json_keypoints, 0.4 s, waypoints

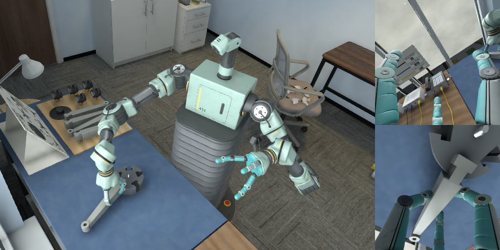R 604 -198 56, -4 6 -100, 6 100 6, 51, tips 0 -19 149, 31 24 146, -33 25 147. L 477 249 366, 88 -47 -8, -47 -88 -4, 142, tips 0 82 147, 71 -41 147, -71 -41 147. Base. Camera 1186 342 1172, -69 -29 -66, -48 87 12
{"right": {"points": [608.2, -205.2, 176.0, 601.9, -233.0, 54.3, 605.9, -162.7, 58.4], "thumb": [0.0, -19.1, 148.5], "index": [31.2, 23.6, 146.3], "middle": [-32.9, 25.5, 147.1]}, "left": {"points": [371.6, 305.8, 375.5, 438.8, 178.1, 363.2, 515.5, 320.8, 369.3], "thumb": [0.0, 82.0, 146.6], "index": [71.1, -41.0, 146.5], "middle": [-71.0, -41.0, 146.6]}, "base": [0.0, 0.0, 0.000]}

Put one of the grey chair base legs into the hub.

{"right": {"points": [612.1, -205.4, 157.5, 602.9, -225.5, 36.4, 606.2, -170.1, 39.7], "thumb": [0.0, -2.5, 141.0], "index": [31.0, 15.3, 145.8], "middle": [-28.3, 12.1, 145.0]}, "left": {"points": [371.1, 305.9, 375.7, 438.3, 178.2, 363.5, 515.0, 320.9, 369.5], "middle": [-71.1, -41.0, 146.5]}}
